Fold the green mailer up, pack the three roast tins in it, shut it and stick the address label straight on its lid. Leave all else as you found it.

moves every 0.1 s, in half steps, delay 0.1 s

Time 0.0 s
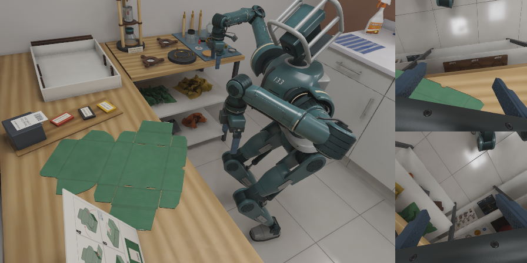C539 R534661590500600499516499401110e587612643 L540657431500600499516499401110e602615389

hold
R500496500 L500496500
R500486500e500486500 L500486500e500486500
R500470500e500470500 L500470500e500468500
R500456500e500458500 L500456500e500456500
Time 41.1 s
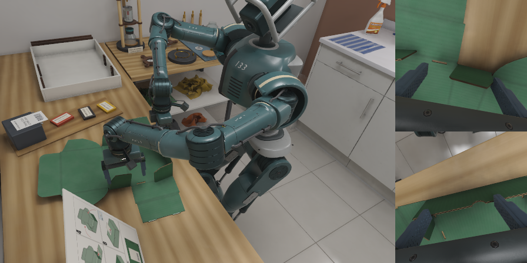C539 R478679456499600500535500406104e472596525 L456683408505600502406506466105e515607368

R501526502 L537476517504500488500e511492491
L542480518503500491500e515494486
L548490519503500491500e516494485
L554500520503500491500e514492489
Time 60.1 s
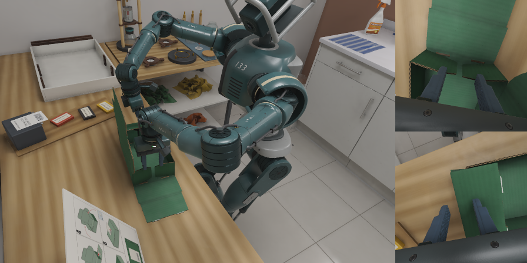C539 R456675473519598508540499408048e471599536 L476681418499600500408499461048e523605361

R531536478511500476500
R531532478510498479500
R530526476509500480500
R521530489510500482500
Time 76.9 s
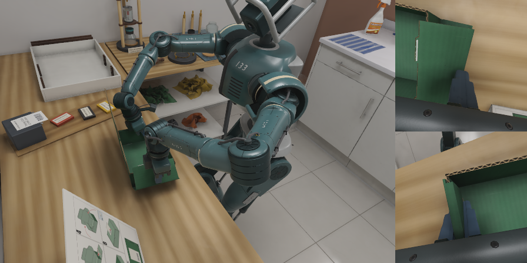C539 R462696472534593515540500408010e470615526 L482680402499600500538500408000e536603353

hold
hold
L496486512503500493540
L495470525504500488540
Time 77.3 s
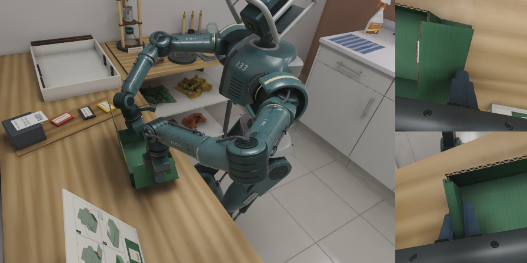C539 R462696472534593515540500408010e470615526 L482680402499600500538500408000e536603353

L497466540507500481540
L498476549509500477540
L498498552511500476538
L499518550510500475500
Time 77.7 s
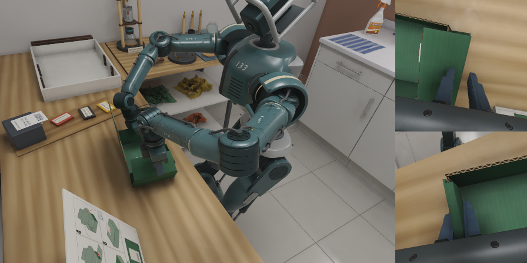C539 R462696472534593515540500408010e470615526 L482674411513599505538500408032e527601358

L502534544511500474500
L505538537511500474500e461524528
L502534537509500477500e464522528
L501528538509502480500e465518530
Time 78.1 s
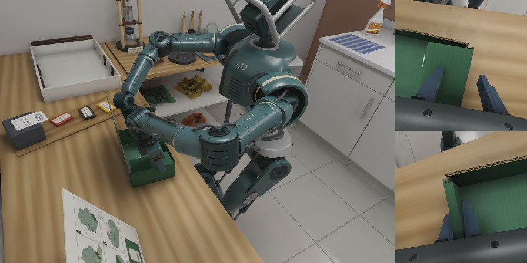C539 R462696472534593515540500408010e470615526 L483679419528595512539500408056e521605363

L505532523507500481500
L513542501508500483500
L514548481505500490500
L510544472
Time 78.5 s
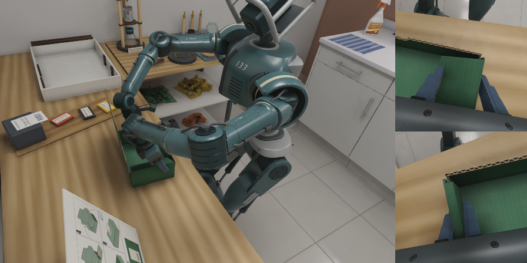C539 R462696472534593515540500408010e470615526 L485685424540590517538500408056e516610367

L506530477499500498500
L501512487
hold
hold
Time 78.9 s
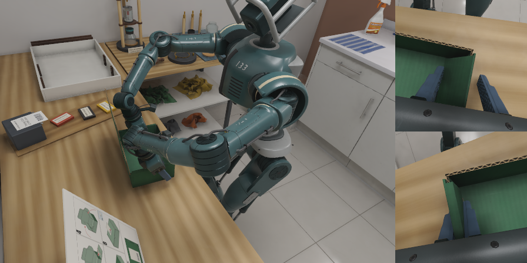C539 R462696472534593515540500408010e470615526 L487691421542589518538500408056e517613365

L496504498499500498460
L496504498499500498460
L496502498500500500460
L500502496499500498465
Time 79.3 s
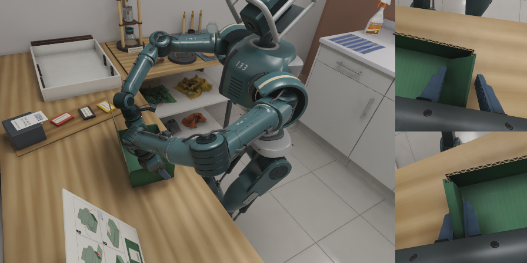C539 R462696472535593515539500408010e470615526 L487691421542589518538500408043e517613366

L500504493
hold
hold
L497504502500500500500
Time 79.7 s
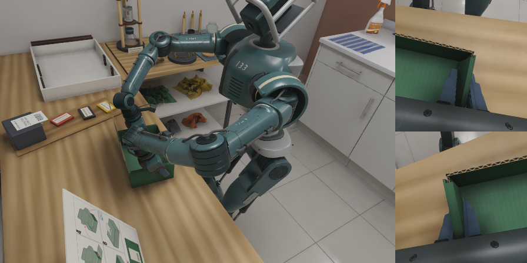C539 R462696471535593514539500408010e470615526 L487691420542589517538500408012e517613365

hold
L495504503500500500497
L495504503500500500497
hold
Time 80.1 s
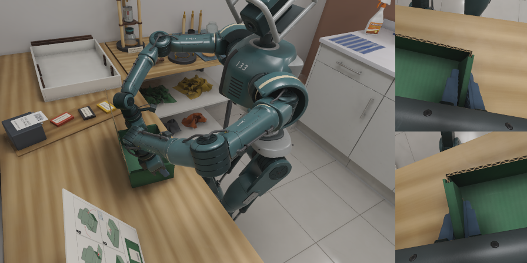C539 R462696471535593515539500408010e470615526 L487691420542589517538500408011e517613365

hold
hold
hold
hold
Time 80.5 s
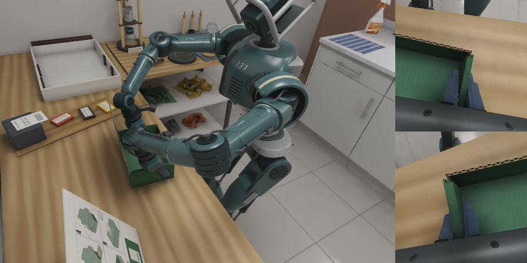C539 R462696471535593515539500408010e470615526 L487691420542589517538499408009e517613365

hold
L493512504
L493522504
L493534504
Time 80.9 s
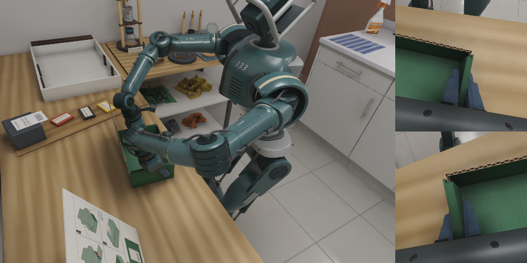C539 R462696471535593515539500408010e470615526 L487691420542589517538499408009e517613365

L493544504
L493550504
L496552505
L497548507
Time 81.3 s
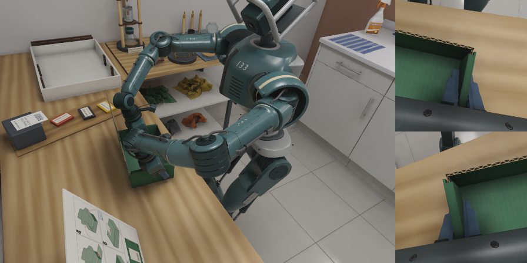C539 R462696471535593515539500408010e470615526 L487694419541590516538499407009e517615366

L500542507
hold
hold
L503536508
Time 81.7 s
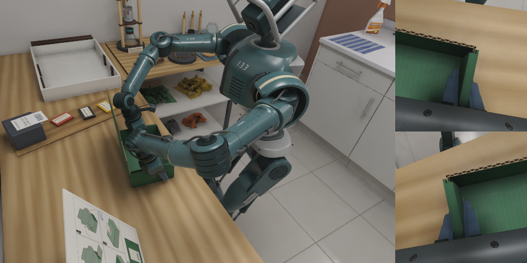C539 R462696471535593515539500408010e470615526 L486695419537592514538499407010e517615366

hold
hold
R510530508508498483525 L503536508507498486525
hold
hold
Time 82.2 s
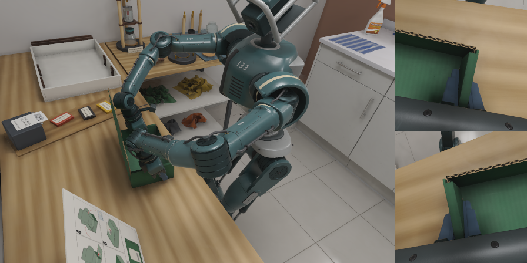C539 R462696471535593515539500408010e470615526 L486695419536592514538499408012e517615366

L508534505507502481500
hold
L509532503
R507510510505498490500 L508510502502504484500
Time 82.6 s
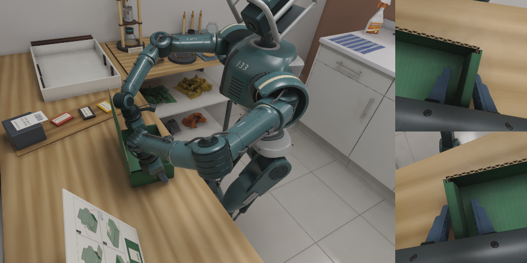C539 R462696471535592514539499408035e470615526 L485696420533593516540502408034e518615365

R505470511503500501500 L508470497498504494500e502476496
R505428508497502514500 L508426497494504509500e517448486
R503398505489504526500e504408550 L506396501489502524500e530432480
R503396508486502533500 L507394500486500530500e540434477
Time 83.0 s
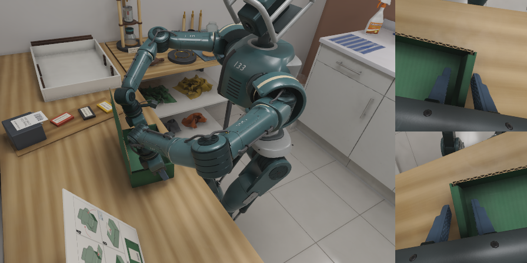C539 R462689472530594513539500408035e470608531 L486689419530594513538500408034e520609363

R500400514485500536500 L509398492484500534500e547438477
R499414517487500532500 L512412490487500532500e548448478
R502438518491500523500 L513438491489500524500
R500466512494500513500 L507466493494500513500
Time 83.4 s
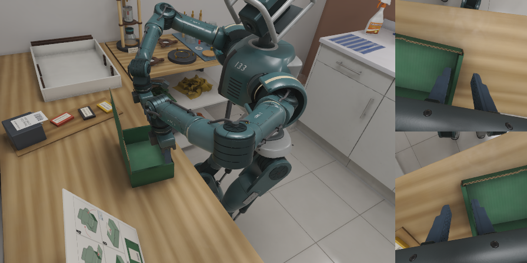C539 R463666475504600502538500408035e474587545 L489666418504600502538500408034e532595357

R499488503 L502488496
R500500500
R500502500500500500500 L500504500500500500500
hold
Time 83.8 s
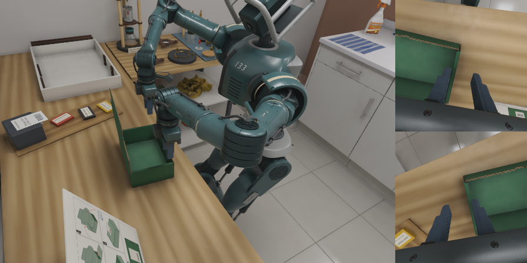C539 R463663476500600500538500408035e475586547 L489663417500600500538500408034e533594357

hold
L500502500
hold
L502500503
R500504500
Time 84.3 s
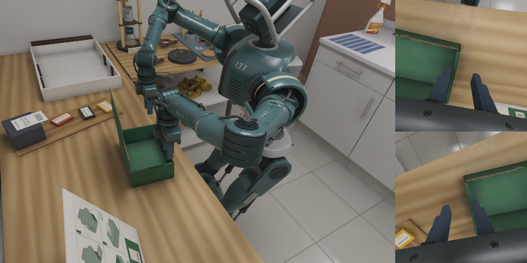C539 R463663476500600500538500408035e475586547 L489663417500600500538500408034e533594357

hold
hold
hold
R481498544500504500540 L496496483505526497506
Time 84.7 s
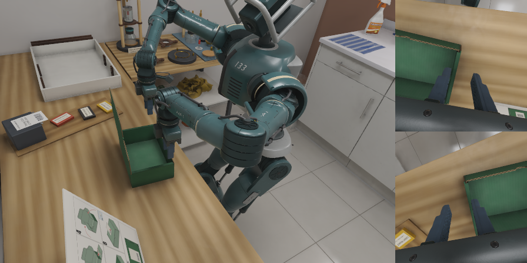C539 R463663476500600500538500408035e475586547 L489663417500600500538500408034e533594357

R459498588500510500540 L492492469511552491500
R450498614500512500540 L489490462515564490500
R452498610500512500540e530508587 L489490464519562492500
R452496610500512500540e536504581 L490490459521562496500
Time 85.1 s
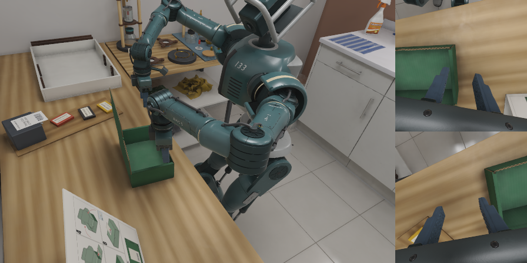C539 R455663494500600500532500405062e478588560 L488661411507599507505507400040e536597354

R453496607500512500540 L489490462523562499500
R450498611500512500534 L489490462525562503500
R450498611501512502500 L489490462528560506500
R453498607503512501500 L490490463528558510500e518514491
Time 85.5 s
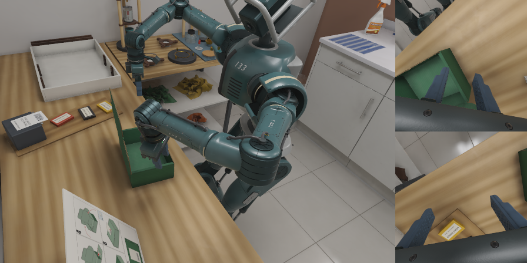C539 R444662520500600499523499403103e487592579 L485659403515596523458527413040e542602351

R455498603502512499500 L490490463529558515500e522510490
R464498581500510500500 L489492464531556518500
R475500557e514506517 L490492463531554523500
R487498528501502502500e506496506 L490490463531552525500
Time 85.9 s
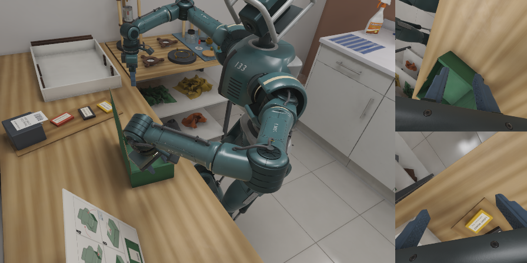C539 R437662537500600499516499401110e492594586 L483656395515591538425536445040e546605349

L492490465530550528500
L490492466529550534500
L490492466529548538500
L491490468528546539500
